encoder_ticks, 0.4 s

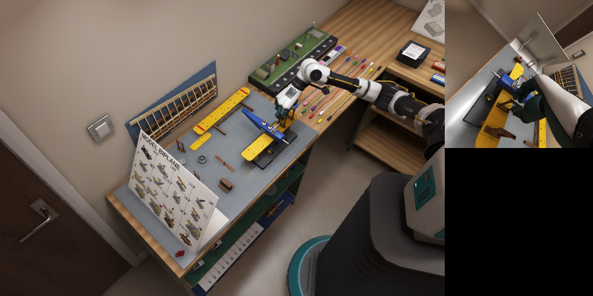R joints 14 56 95 86 -76 -56, 463 -424 1019, 15 -1 -99, 52 85 7, 13, tips 15 33 124, 23 61 125, 6 61 125, -10 40 61, -21 39 55. Torso joints 449. Base. Camera 470 489 2071, 16 -54 -82, -97 -23 -4
2205,2685,3124,3023,1180,1408,13,15,33,124,23,61,125,6,61,125,-10,40,61,-21,39,55,449,0,0,2048

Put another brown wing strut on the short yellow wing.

2218,2708,3142,3041,1169,1433,13,15,32,124,23,61,125,6,61,125,-10,40,64,-21,39,59,449,0,0,2048
